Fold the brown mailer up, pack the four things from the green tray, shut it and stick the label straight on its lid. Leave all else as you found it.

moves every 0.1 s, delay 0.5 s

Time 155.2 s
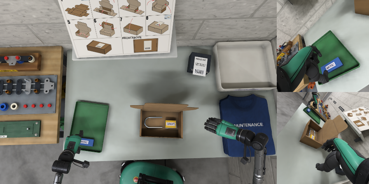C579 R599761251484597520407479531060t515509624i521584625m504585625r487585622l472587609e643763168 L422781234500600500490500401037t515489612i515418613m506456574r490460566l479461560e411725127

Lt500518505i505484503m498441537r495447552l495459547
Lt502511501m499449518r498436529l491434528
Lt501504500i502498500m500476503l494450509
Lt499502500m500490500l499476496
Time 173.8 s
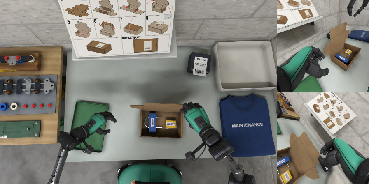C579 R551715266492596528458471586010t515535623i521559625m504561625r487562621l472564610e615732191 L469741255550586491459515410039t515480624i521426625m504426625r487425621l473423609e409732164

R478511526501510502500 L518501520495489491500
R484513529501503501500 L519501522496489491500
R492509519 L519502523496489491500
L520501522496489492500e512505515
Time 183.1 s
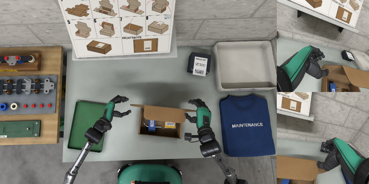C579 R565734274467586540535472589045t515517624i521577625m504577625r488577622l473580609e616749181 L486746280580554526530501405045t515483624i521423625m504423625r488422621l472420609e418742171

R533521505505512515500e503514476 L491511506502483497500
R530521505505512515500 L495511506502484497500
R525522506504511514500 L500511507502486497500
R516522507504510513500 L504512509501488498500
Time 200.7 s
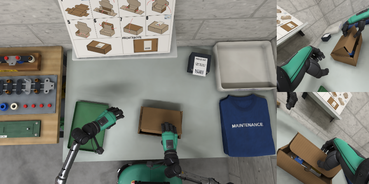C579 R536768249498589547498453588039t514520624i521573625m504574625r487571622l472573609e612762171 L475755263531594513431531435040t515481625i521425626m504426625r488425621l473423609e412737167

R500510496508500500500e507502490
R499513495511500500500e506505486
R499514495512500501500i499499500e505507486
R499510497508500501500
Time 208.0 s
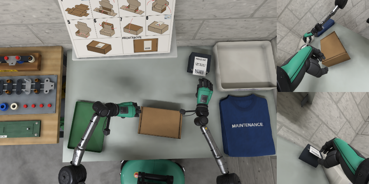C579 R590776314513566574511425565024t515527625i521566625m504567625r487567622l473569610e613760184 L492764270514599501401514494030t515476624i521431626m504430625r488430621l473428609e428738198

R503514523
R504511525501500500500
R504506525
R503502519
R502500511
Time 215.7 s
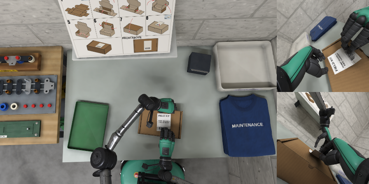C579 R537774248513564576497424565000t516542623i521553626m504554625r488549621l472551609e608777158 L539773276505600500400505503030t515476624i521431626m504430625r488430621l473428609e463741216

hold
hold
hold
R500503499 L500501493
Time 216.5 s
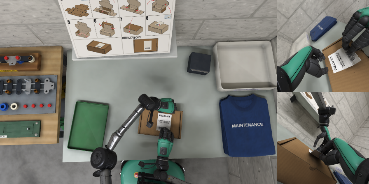C579 R536774248519564574503424565000t516542623i521553626m504554625r488549621l472551609e602778160 L539773277505600500400505503030t515476624i521431626m504430625r488430621l473428609e463741216

L499512491
L499510496
L500508499
hold
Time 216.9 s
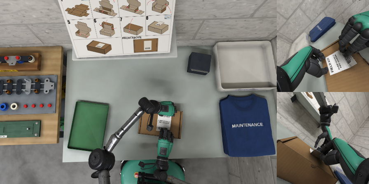C579 R536776248519564574503424565000t516542623i521553626m504554625r488549621l472551609e602778159 L539774272505600500400505503030t515476624i521431626m504430625r488430621l473428609e459742214

L500507500
hold
hold
hold
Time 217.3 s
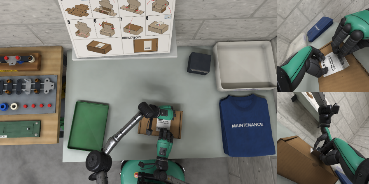C579 R536776247519564574503424565000t516542623i521553626m504554625r488549621l472551609e603778158 L539779268506600500400506503030t515476624i521431626m504430625r488430621l473428609e456745212

hold
R501500501
hold
Lt501500501
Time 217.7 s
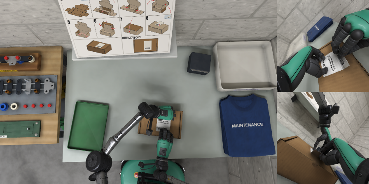C579 R536776247519564574503424565000t516542623i521553626m504554625r488549621l472551609e603778158 L539779268505600500400505503030t515476624i521431626m504430625r488430621l473428609e456745212

hold
hold
R501498502t501505498i499496499m500499500
R501497504t499500500i500499500m500499500 Lt501501501
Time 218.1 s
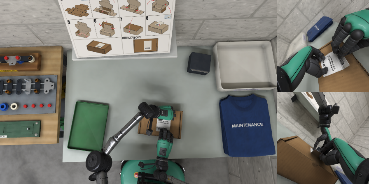C579 R536776247519564574503424565000t516542623i521553626m504554625r488549621l472551609e603778158 L539779268505600500400505503030t515476624i521431626m504430625r488430621l473428609e456745212

R500497504t500499500i500501500m500501500r500501500l500501500
R500497503
R500497503 Lt501501500
R500498503
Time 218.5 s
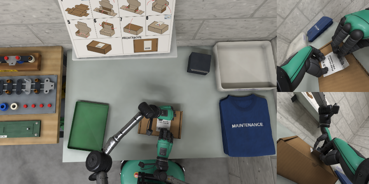C579 R536776247519564574503424565000t516542623i521553626m504554625r488549621l472551609e603778158 L539779268505600501400505503030t515475624i521431626m504430625r488430621l473428609e456745212

R500498501t500494500i500506500m500505500r500506500l500505500
R499498498t500485501i500514500m500511500r500516501l499516500
R499499492t500481501i500513500m500511500l500514500
R499500487t500483500i500508499r500508500l500509500
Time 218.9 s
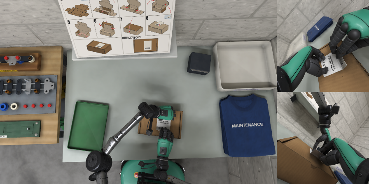C579 R536775248519564574503424565000t515541623i521554626m504555625r488550621l472551609e602778159 L539779268505600501400505503030t515475625i521431626m504430625r488430621l473428609e456745212

R498499485t500491500r500505500l501506500
R500498486499500500500t500500501i500501500m500502500r500504500l501505500
R511498494495496502500i500502500m500503500r500505500l500505500
R522498502492492504500t500504500e533491497
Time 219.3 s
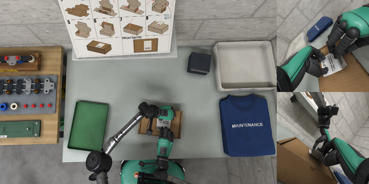C579 R536774248519564574503424565009t515536623i521560626m504560625r488556621l472557610e602778159 L539779268505600501400505503030t515476624i521431626m504430625r488430621l473428609e456745212

R528498506490489505500
R528498507489489505500l500501500
R528497506490489505500
R529497506490489504500t500496500i500504500m500503500r500504500l500504500 L500506500t501501500
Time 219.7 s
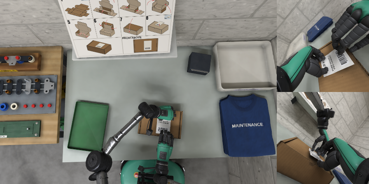C579 R536773242519564574503424565032t515520624i521568625m504567625r488567622l472569610e603779156 L539779268505600501400505503030t515476624i521431626m504430625r488430621l473428609e456745212

R530499506490489502500t500495500i500505500m500505500r500505500l500505500 L500499499
R531500506490489499500 L499492495
R532499505490489497500 L498489485
R533499504489488497500e538455499 L496493475500500500500t499499500
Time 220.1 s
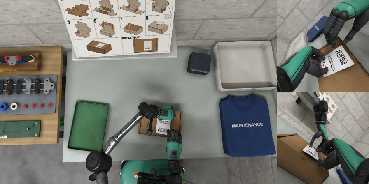C579 R546773243504575566498434575030t515524624i521569625m504570625r488570622l472571609e618774154 L539779268505600501400505503030t515476624i521431626m504430625r488430621l473428609e456745212

R533500504489488497500e534453498 L496502479
R533501505490489498500e528455496 L498509489
R533501506490489498500e522459496 L500512496
R532501505490490498500 L501510499
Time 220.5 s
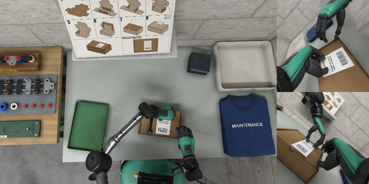C579 R558773246492584553486446583039t515520624i521574625m504574625r488574622l472576610e636762153 L539777267505600500400505503031t516477624i521431626m504430625r488430621l473428609e456745212

R520500503493494499500
L500503499
L499497499
R499500500500500500500 L499491496
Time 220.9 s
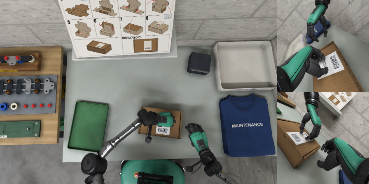C579 R573773247488592538469460586040t515519624i521574625m504575625r488575622l472577610e651742152 L537778259505600500400505503030t515476624i521431626m504430625r488430621l473428609e450747209

L498489484
L497493474
L497502478
L498509489
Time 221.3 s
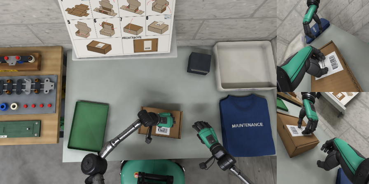C579 R581773248487595528460469586040t515519624i521574625m504575625r488575622l472577610e655733151 L538779259505600500400505503031t514476624i521431626m504430625r488430621l473428609e450747208

L499512496
L500510499
hold
R500500500
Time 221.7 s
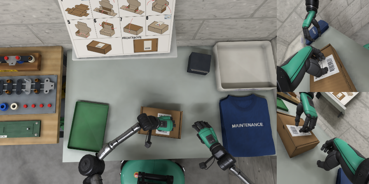C579 R581773248487595528460469586040t515519624i521574625m504575625r488575622l472577610e655733151 L537776252505600500400505503030t515476624i521431626m504430625r488430621l473428609e447747206

hold
hold
L496494501
L489485503t501504500i500497499m500497500r500497500l500497500
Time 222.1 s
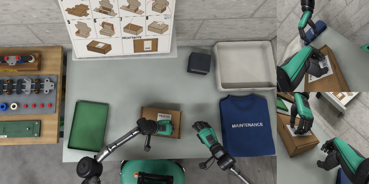C579 R581773248487595528460469586040t515519624i521574625m504575625r488575622l472577610e655733151 L536779249505600500400505503030t515476624i521431626m504430625r488430621l473428609e445749204

L479481505500497498500t501506500i500495499m500495500r500495500l500495500
L470483506500494498500t500505500i500495500
L462485508500493498500e471488486
L457487509500493498500
L455488510500493498500
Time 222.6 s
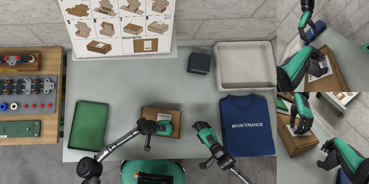C579 R581773248487595528460469586040t515519624i521574625m504575625r488575622l472577610e655733151 L536779249505600500400505503030t515475624i521431626m504430625r488430621l473428609e444749204

L455488510500494497500
L455488510500494498500
L455488510500493498500
L455488510500493498500
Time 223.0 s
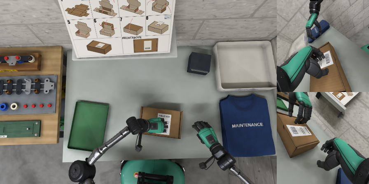C579 R581773248487595528460469586040t515519624i521574625m504575625r488575622l472577610e655733151 L524771252507600501400507496040t515481624i521426625m504425625r488425622l473424609e435745200

L459489509499494498500
L475493506499496499500
L491498502
hold
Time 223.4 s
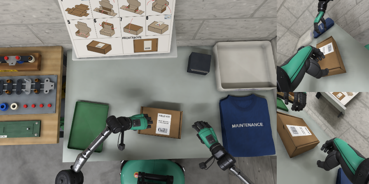C579 R581773248487595528460469586040t515519624i521574625m504575625r488575622l472577610e655733151 L504766256511599502402511486041t515481624i521425625m504425625r488425622l473423609e423739192

L501500500
hold
hold
L500500499
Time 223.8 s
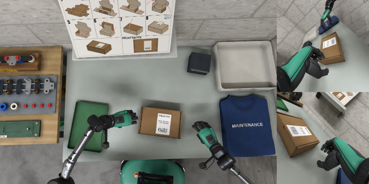C579 R581773248487595528460469586040t515519624i521574625m504575625r488575622l472577610e655733151 L488761260514599503404514477041t515481624i521426625m504425625r488425622l473423609e417734186

hold
hold
hold
hold
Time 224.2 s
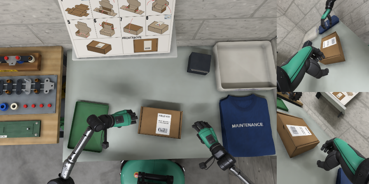C579 R581773248487595528460469586040t515519624i521574625m504575625r488575622l472577610e655733151 L488761260514599503404514477041t515481624i521426625m504425625r488425622l473423609e417734186

hold
hold
hold
hold
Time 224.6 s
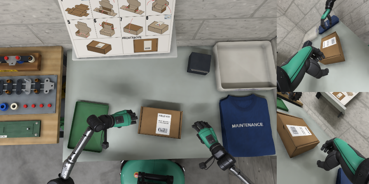C579 R581773248487595528460469586040t515519624i521574625m504575625r488575622l472577610e655733151 L488761260514599503404514477041t515481624i521426625m504425625r488425622l473423609e417734185

hold
hold
hold
hold
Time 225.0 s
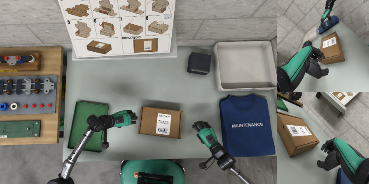C579 R581773248487595528460469586040t515519624i521574625m504575625r488575622l472577610e655733151 L488761260514599503404514477041t515481624i521426625m504425625r488425622l473423609e417734185

done
